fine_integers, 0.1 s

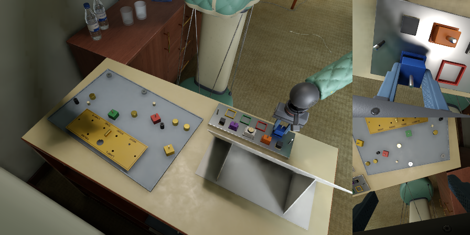R 736 -80 1365, 0 0 -100, 0 -100 0, 110. L 532 564 876, 0 1 -100, 6 -100 -1, 33. Camera 1184 457 1660, -49 -30 -82, -53 85 1
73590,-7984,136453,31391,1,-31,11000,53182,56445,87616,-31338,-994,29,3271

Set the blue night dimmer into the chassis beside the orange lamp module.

73589,-7965,136457,31390,-1,-28,11000,53275,56398,87367,-31339,-990,28,46
